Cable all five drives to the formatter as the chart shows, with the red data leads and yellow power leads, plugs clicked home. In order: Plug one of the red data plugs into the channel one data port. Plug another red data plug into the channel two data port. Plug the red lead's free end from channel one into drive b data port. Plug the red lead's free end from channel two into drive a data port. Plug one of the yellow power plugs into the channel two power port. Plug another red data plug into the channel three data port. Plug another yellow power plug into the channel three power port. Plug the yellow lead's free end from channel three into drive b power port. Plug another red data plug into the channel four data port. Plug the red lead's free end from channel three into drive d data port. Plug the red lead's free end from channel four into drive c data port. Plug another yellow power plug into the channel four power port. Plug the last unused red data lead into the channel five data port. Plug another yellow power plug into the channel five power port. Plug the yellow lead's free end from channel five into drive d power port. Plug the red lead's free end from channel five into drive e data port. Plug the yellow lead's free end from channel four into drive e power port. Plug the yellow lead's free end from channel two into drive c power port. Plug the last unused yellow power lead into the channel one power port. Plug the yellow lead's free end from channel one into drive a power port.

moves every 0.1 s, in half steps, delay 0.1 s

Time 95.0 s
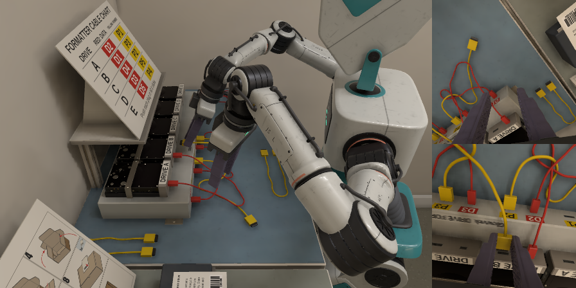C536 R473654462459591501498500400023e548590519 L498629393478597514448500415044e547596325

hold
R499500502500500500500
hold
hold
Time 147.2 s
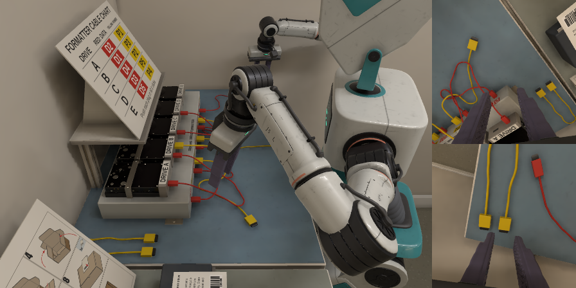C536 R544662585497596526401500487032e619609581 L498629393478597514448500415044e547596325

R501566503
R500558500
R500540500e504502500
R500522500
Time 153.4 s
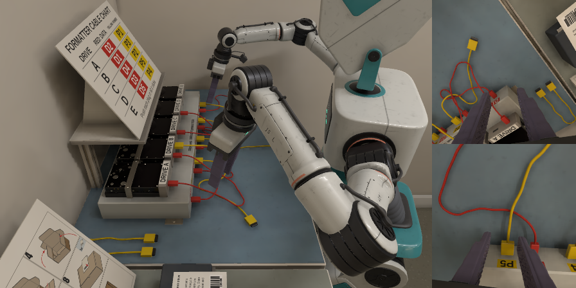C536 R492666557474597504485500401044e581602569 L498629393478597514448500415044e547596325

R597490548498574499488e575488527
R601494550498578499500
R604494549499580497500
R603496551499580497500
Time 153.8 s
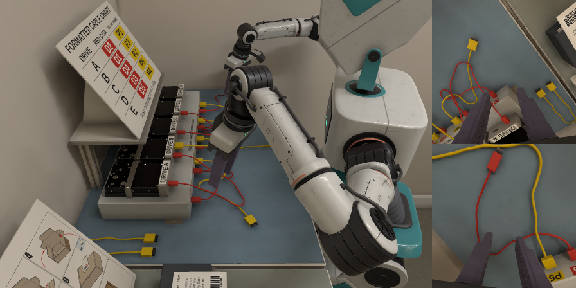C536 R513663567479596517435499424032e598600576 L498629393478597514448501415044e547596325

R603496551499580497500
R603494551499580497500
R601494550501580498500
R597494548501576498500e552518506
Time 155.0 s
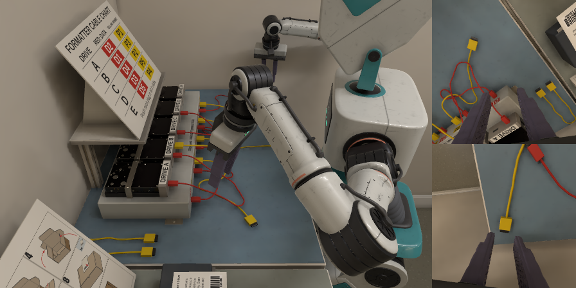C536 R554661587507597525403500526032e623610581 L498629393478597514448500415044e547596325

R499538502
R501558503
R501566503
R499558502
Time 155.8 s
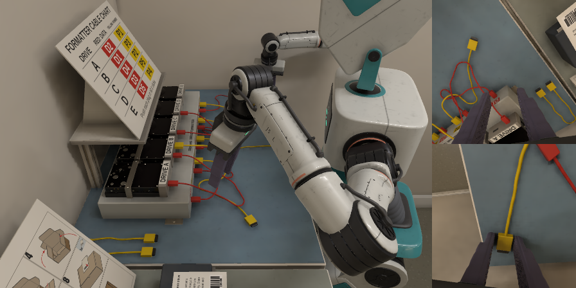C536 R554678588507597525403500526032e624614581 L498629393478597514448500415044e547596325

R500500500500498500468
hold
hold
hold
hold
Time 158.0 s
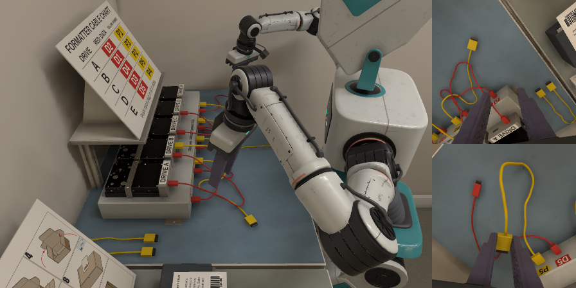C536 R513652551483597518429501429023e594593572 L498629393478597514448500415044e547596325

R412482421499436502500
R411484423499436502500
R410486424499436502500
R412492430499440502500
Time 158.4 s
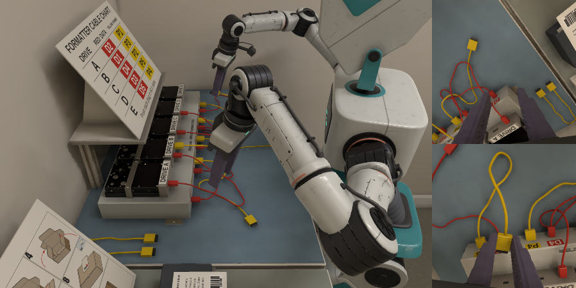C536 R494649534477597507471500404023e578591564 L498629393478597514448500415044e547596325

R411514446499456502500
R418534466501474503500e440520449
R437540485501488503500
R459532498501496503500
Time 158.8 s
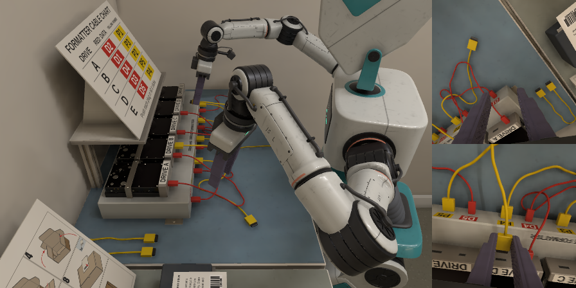C536 R475653523476597500500500400023e563594552 L498629393478597514448500415044e547596325

R479520504
hold
hold
hold
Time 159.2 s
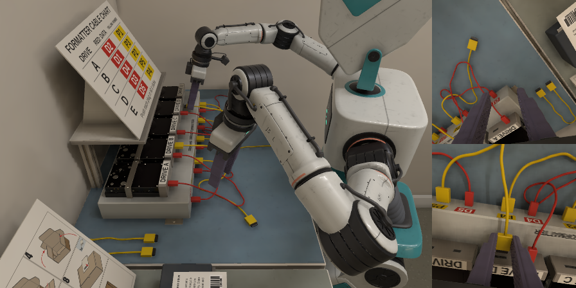C536 R471656523475597500501500400023e559597549 L498629393478597514448500415044e547596325

R495498501
R487498502500498500500
R486500501
R486502501
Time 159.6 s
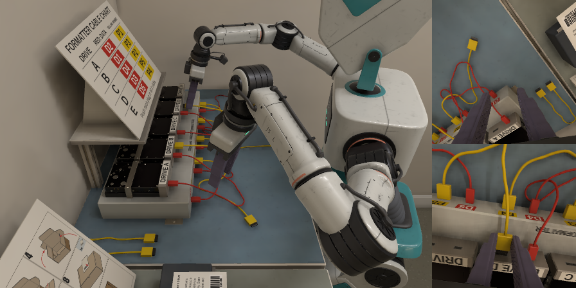C536 R470656523475597500501500400023e558597548 L498629393478597514448500415044e547596325

R484500500
R479500499
R477500500
R472500499
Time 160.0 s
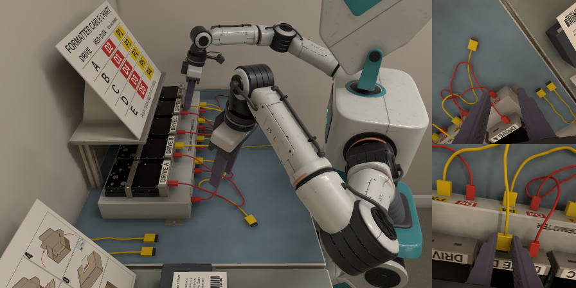C536 R468656523477597500501500400023e555598544 L499629393478597514448500415044e547596325

hold
hold
R490500501 L497502501
R500500500
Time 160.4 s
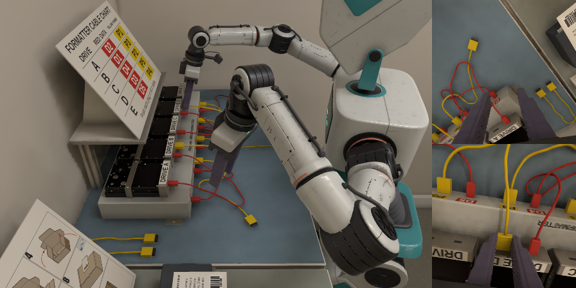C536 R467656523477597500501500400023e554599542 L499629393478597514448500415044e547596325

R504500500
R507500500
hold
hold
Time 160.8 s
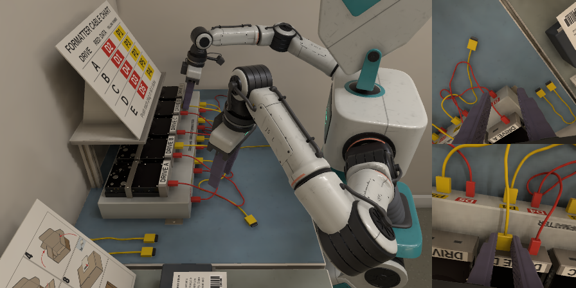C536 R467656523474597500501500400023e556599546 L498629393478597514448500415044e547596325

R507498500499500497521
hold
hold
hold
R503498499
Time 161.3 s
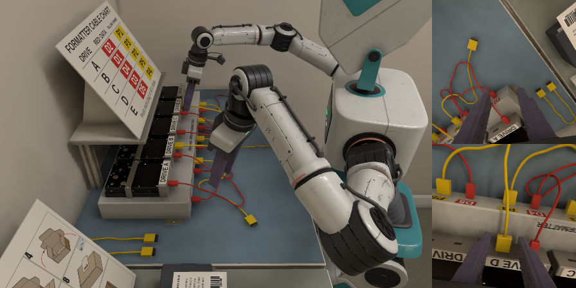C536 R468656523475597500501500400044e556598546 L498629393478597514448500415044e547596325

R513488501
R531476503500496500500e524478522
R555468510500482500500
R574468521500466500479
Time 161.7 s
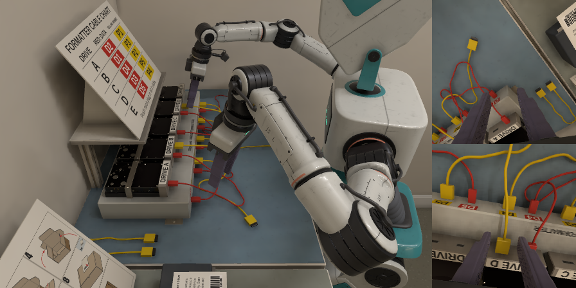C536 R473653524475597499504500400044e559596548 L498629393478597514448500415044e547596325

R579480532500446500500
R579494539500430500500
R579502543499424497500e562522556
R579502543499424497500e556520546
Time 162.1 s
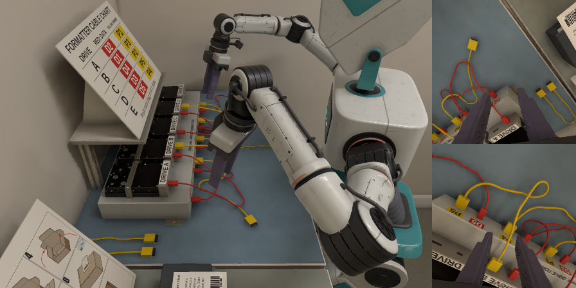C536 R487649530475596490539501408038e573597563 L498629393478597514448501415044e547596325

R577500542501426498500e552520538
R577502542501426498500e546522533
R577502542499424497500e543520526
R577500542499424497500e539516521
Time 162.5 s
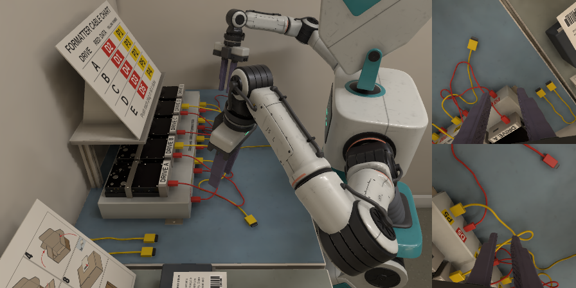C536 R507649540486597478586501449023e585601572 L498629393478597514448500415044e547596325

R577500542500426500500e533514518
R577500542500426500500e533512515
R577502542501424498500
R576506541501426498500
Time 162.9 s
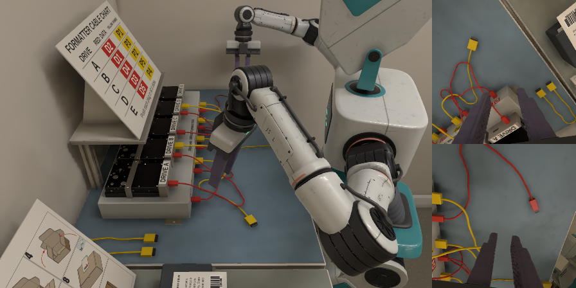C536 R521649548498597474600501496023e594605576 L498629393478597514448500415044e547596325

R564528537501436498500
R552550529501450498500
R530554516501470498500
R510544506
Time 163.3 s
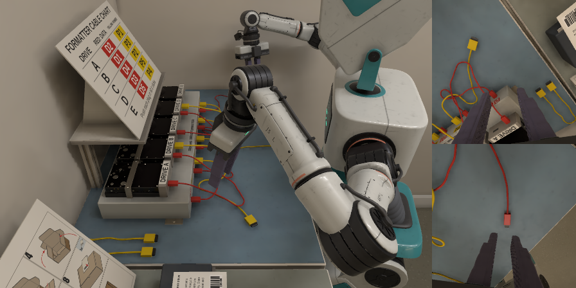C536 R536655556511597477590500543023e600609579 L498629393478597514448500415044e547596325

R500526500500498500500
R500510500
hold
hold
R499518497500498500500
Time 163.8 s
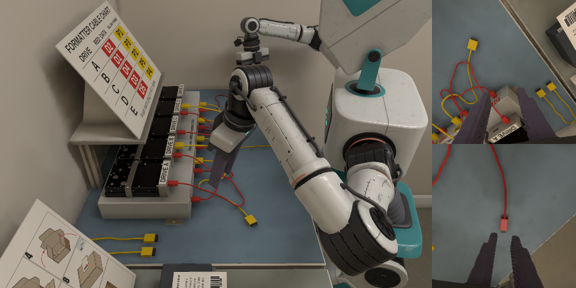C536 R537661557512597477588500547023e602612580 L498629393478597514448500415044e547596325

R499538497500496500500
R501556498500494500500e503510502
R499566497500492500500e503512502
R499558497e503516502
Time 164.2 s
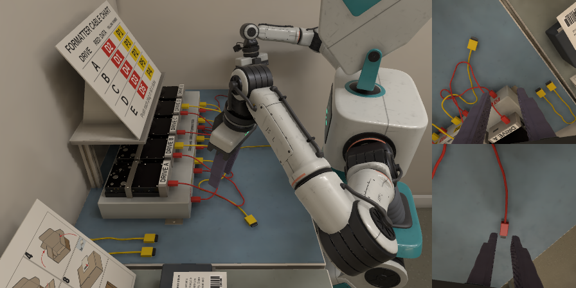C536 R537667556513597478587500549023e602614580 L498629393478597514448500415044e547596325

R501542498e502510501
R500522500
hold
hold
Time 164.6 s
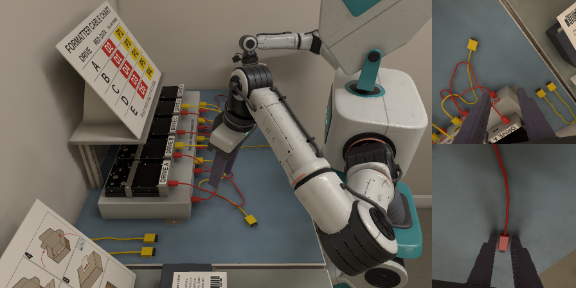C536 R537678556514597478585500552023e602616580 L498629393478597514448500415044e547596325

R500500500500500500477
hold
hold
hold
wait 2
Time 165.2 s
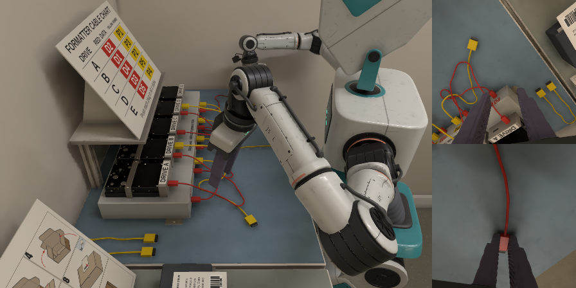C536 R537678556514597478585499552014e602616580 L498629393478597514448500415044e547596325

hold
hold
R500478500
R500454500
R500426500
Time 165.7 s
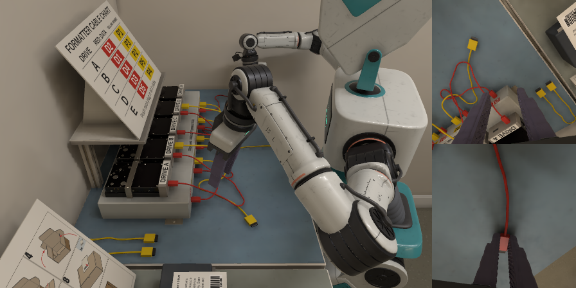C536 R537675556514597478585500552014e602615580 L498629393478597514448500415044e547596325

R497406501500502500500
R482402496500520500500
R462414489498540499500
R446448486498560499500e472470488
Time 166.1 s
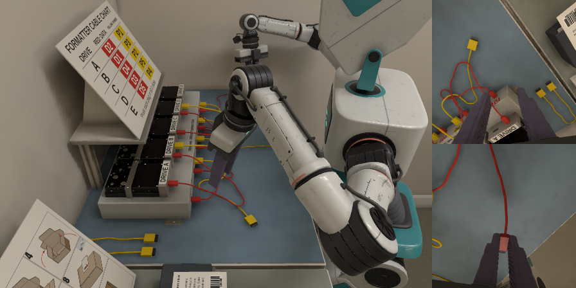C536 R534655555511597477591500542014e600610579 L498629393478597514448500415044e547596325

R433480483500572500500
R430494483502578501500
R430496481502578501500
R429496482500578500500
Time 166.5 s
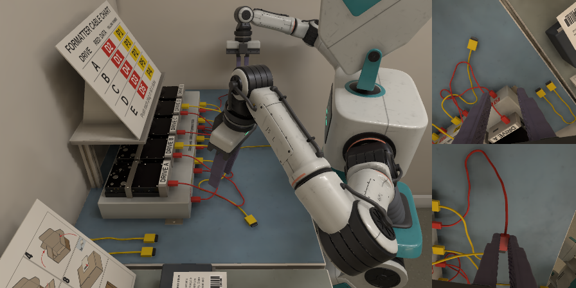C536 R520650552498597475599500490014e594606577 L498629393478597514448500415044e547596325

R429496482500580500500e475484487
R429498482500580500500e474480484
R430496481501578503500e471482482
R430496481501578503500e464482478
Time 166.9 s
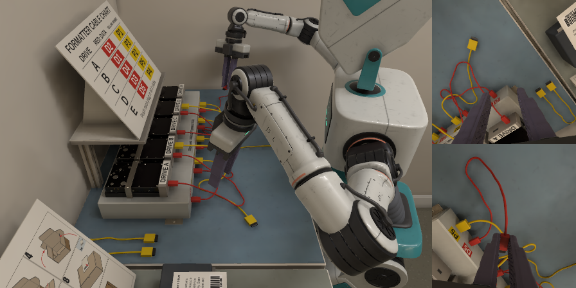C536 R506650548486597479581499441014e588603573 L498629393478597514448500415044e547596325

R429496482500578500500e461478472
R428498484500580500500
R426500483500576500500
R419516486500562500500
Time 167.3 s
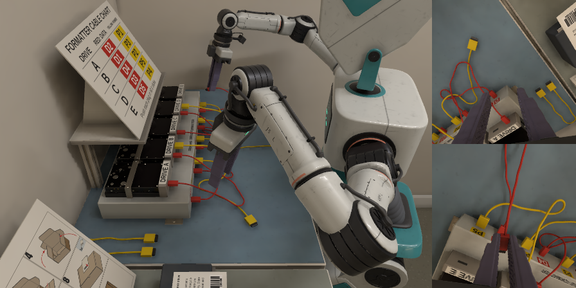C536 R489649544476597493527500404014e578598567 L498629393478597514448500415044e547596325

R417532490501544503500
R433536494501524503500
R456528499
R478514501
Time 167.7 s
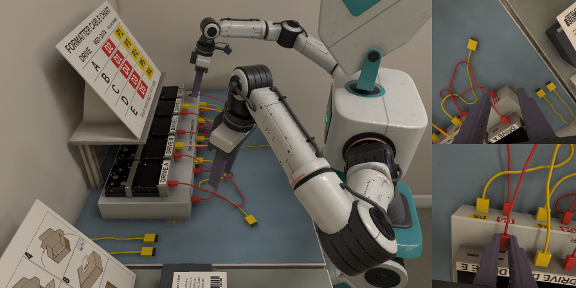C536 R473655542475597500500500400014e565599556 L498629393478597514448500415044e547596325

R492504502
hold
hold
hold
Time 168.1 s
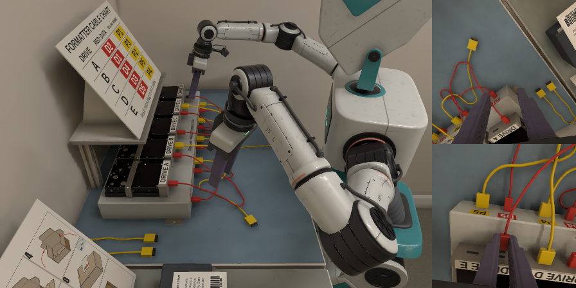C536 R471656542474597500500500400014e562600554 L498629393478597514448500415044e547596325

hold
hold
hold
R494500499500502500500
R488500500
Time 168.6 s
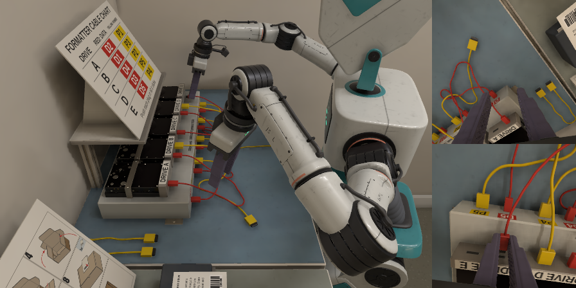C536 R471656542474597500500500400014e562600554 L498629393478597514448500415044e547596325

R485502498
R484500500
R484500500501500503500
R481500500501500503500
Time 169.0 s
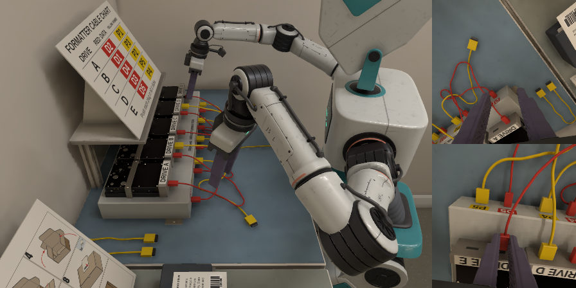C536 R469656542475597500499500400014e560601552 L498629393478597514448500415044e547596325

R477500500
R472500499
hold
hold
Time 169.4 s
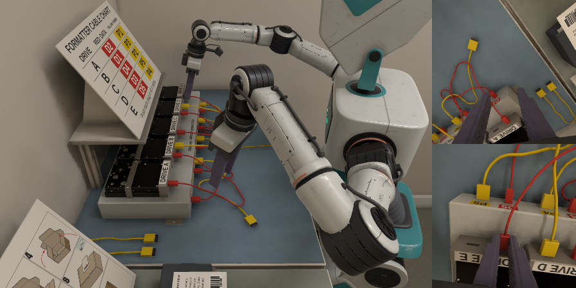C536 R467656542477597500499500400014e557602548 L499629393478597514448500415044e547596325

R489500498e509492508
R497500498
R503500499
R507500500
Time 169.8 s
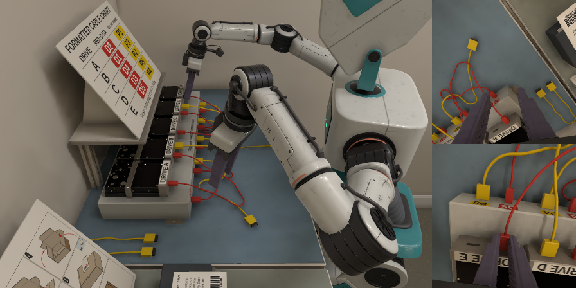C536 R467656542474597501499500400014e558601549 L498629393478597514448500415044e547596325

hold
hold
R505500499499500497530
hold
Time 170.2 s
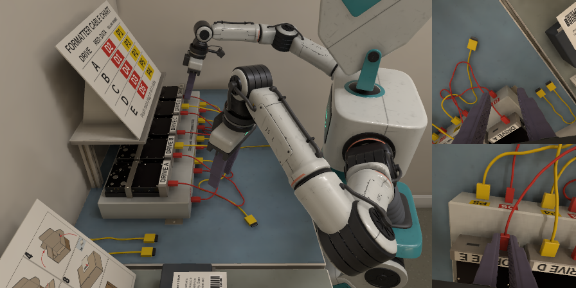C536 R467656542473596500499500400014e559600551 L498629393478597514448500415044e547596325

hold
hold
hold
hold
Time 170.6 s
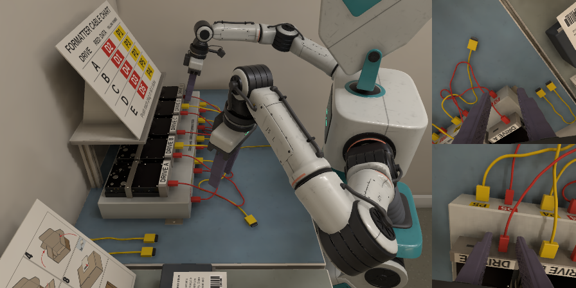C536 R468656542474596500499500400039e559600551 L498629393478597514448500415044e547596325

R503498499
R517486499
R534472497500496500500
R557466488500476500500
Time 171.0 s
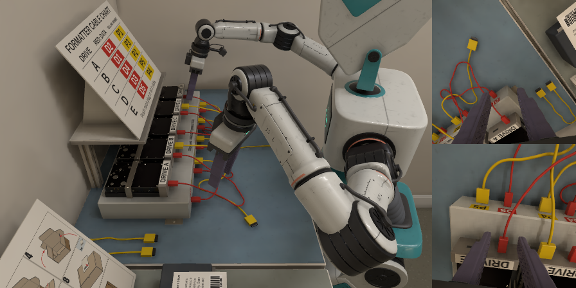C536 R470654542474597500500500400044e561600552 L498629393478597514448500415044e547596325

R577468474500456500488
R580482465498438499500e557496549
R578494456498426499500e546504540
R576500452499420497500e535512531
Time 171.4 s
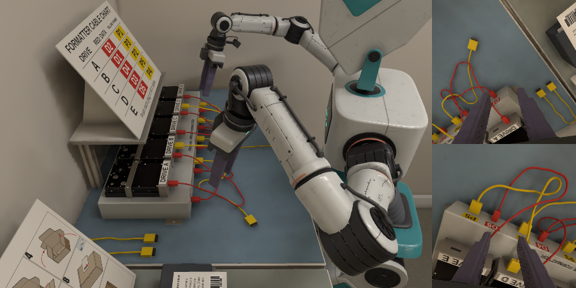C536 R486649536475596491535500406044e572597562 L498629393478597514448500415044e547596325

R576502452499418497500e529514525
R576502452499418497500e524512519
R576500452501420498500e517514515
R576500452501420498500e513510510
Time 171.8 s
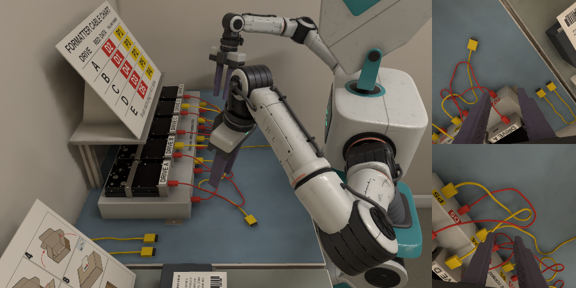C536 R500649527483597480578500437032e579600568 L498629393478597514448500415044e547596325

R576502452498420499500e508508507
R576500452498420499500e502506504
R576500452499420497500e496506500
R576500452499420497500e489506495
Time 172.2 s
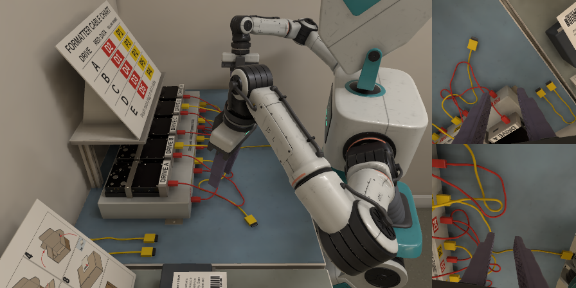C536 R519649515499597474600501501032e582602570 L498629393478597514448500415044e547596325

R574500451499422497500e488500493
R575500454500422500500
R575500454500420500500
R576500452499420497500
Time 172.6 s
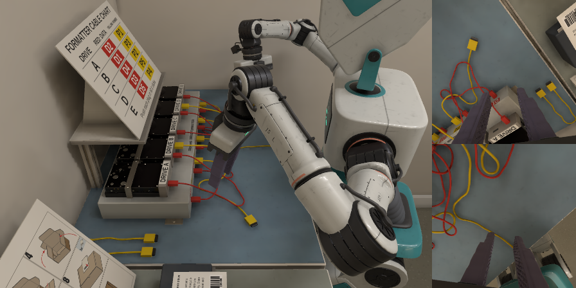C536 R533649506512597478586500551032e579602569 L498629393478597514448500415044e547596325

R574500451499422497500e470492477
R575500454500422500500
R574504456500422500500
R565526458499430497500
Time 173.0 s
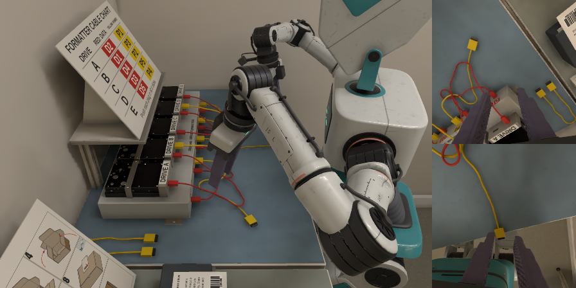C536 R551649494523597492535500594032e573601564 L498629393478597514448500415044e547596325

R554548465499442497500e463516473
R533554480498466499500e478522486
R512548491498488499500e491522499
R501530498
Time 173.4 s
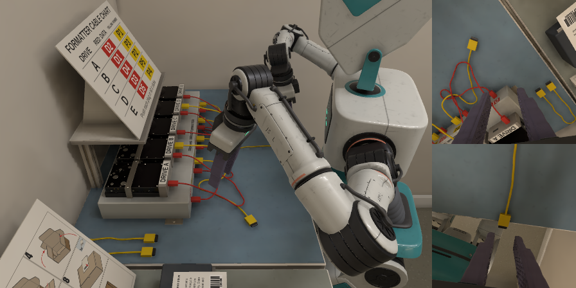C536 R561657488526597501500499600032e565604559 L498629393478597514448500415044e547596325

hold
hold
hold
R500518500500504500500
R500538500500506500500
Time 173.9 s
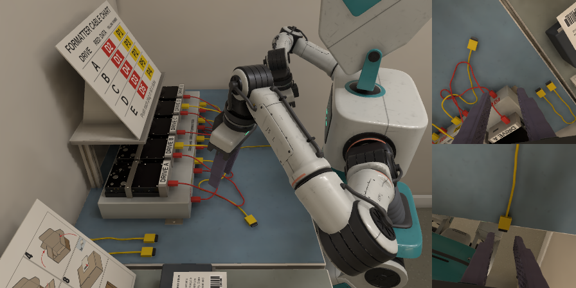C536 R561661488526597500500500600032e565606559 L498629393478597514448500415044e547596325

R503556499500508500500
R503564499500510500500
R500558500
R498542499
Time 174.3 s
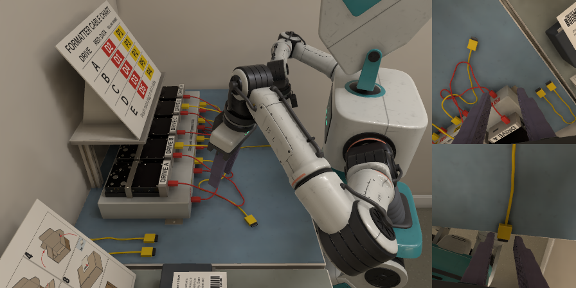C536 R561672488526596499506500600032e565612561 L498629393478597514448500415044e547596325

R500522500
hold
hold
R500498500499500502468
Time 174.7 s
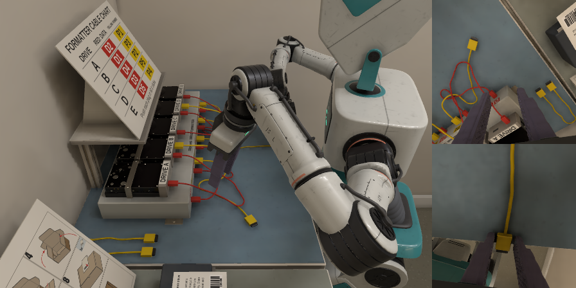C536 R561678488526596498506500600032e565616561 L498629393478597514448500415044e547596325

hold
R500500500
Re499494497
hold
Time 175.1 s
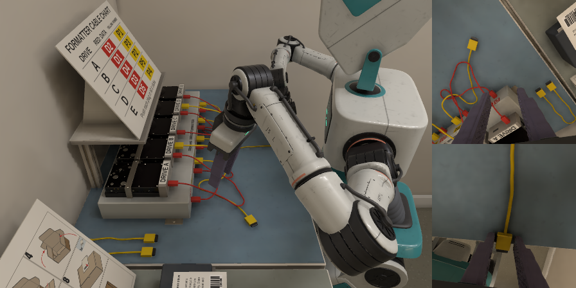C536 R561678488526597498506500600032e565616561 L498629393478597514448500415044e547596325

hold
hold
hold
R500480500
R500458500
